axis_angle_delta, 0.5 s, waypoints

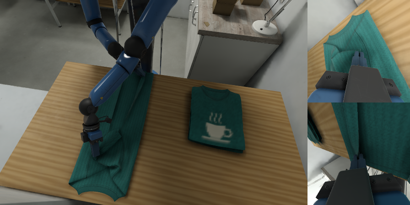R 251 85 25, -3 64 -77, 3 -77 -64, 5. L 754 -17 32, 64 16 -75, -43 -73 -53, 3. Base. Camera 875 251 787, -50 -7 -86, -19 98 3

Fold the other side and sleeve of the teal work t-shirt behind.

right position: 0.1 0.1 0.0; gripper: 1.3
left rotation: 0.76 0.65 -0.04 0.1; gripper: 1.3
base: 0.0 0.0 0.0
